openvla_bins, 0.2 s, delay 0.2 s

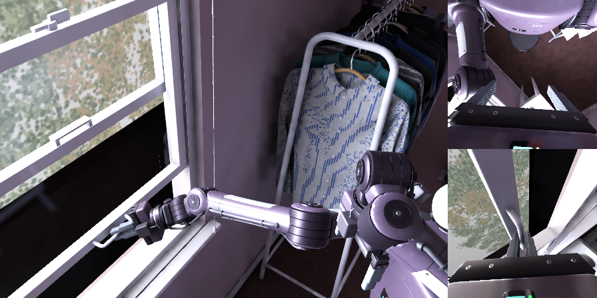R -300 238 1111, -92 35 19, 40 85 35, 10. L 243 197 736, -1 77 64, 17 63 -76, 110. Camera 2074, 1 -77 -64

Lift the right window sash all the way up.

128 99 103 128 128 128 0 128 128 128 128 128 128 255
